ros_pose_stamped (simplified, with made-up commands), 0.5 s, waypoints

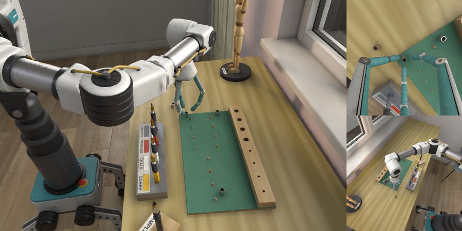R 590 -86 786, 0 0 -100, 37 -93 0, 29, tips 0 -21 199, 18 11 199, -18 10 199. Base. Camera 499 -843 1411, 4 76 -65, 99 -12 -8
pose: {position: {x: 0.5900, y: -0.0860, z: 0.7859}, orientation: {x: 0.982, y: 0.189, z: -0.001, w: 0.000}}
gripper: {position: 0.0295}
thumb: {thumb_x: 0.0000, thumb_y: -0.0210, thumb_z: 0.1993}
index: {index_x: 0.0184, index_y: 0.0105, index_z: 0.1992}
middle: {middle_x: -0.0185, middle_y: 0.0103, middle_z: 0.1990}
base: {forward: 0.0000, left: 0.0000, turn_left: 0.000}

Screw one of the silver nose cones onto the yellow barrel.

pose: {position: {x: 0.5894, y: -0.0877, z: 0.7614}, orientation: {x: 0.982, y: 0.188, z: -0.001, w: 0.000}}
gripper: {position: 0.0130}
thumb: {thumb_x: 0.0000, thumb_y: -0.0130, thumb_z: 0.1993}
index: {index_x: 0.0113, index_y: 0.0069, index_z: 0.1992}
middle: {middle_x: -0.0111, middle_y: 0.0059, middle_z: 0.1989}
